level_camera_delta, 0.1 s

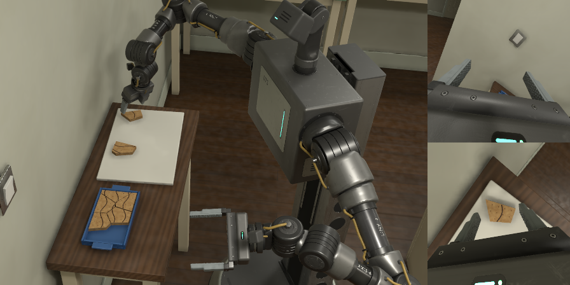R -251 1260 1703, -28 92 26, 70 0 72, 81. L 2 989 830, -100 7 -3, -5 -42 90, 110. Camera 1325, 3 64 77, 100 -4 0

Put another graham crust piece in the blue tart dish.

R500501506501503500500 L500500499
